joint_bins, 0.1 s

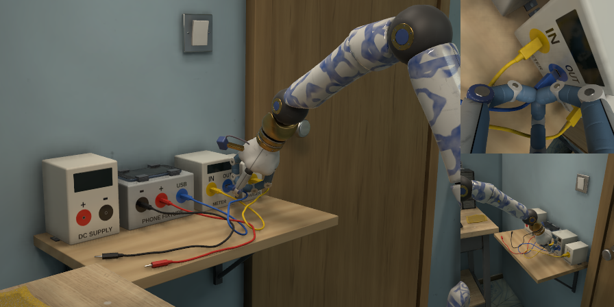R joints 1 22 -4 100 8 22 52, 660 -41 49, 60 -2 -80, 35 -89 29, 0, tips 0 -9 133, 6 3 131, -7 6 134. Torso joints 382. Base. Camera -285 869 398, 72 -67 -20, -68 -73 0

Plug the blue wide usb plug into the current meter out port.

128 130 128 126 128 129 128 0 128 128 128 128 128 128 128 128 128 128 128 128 128
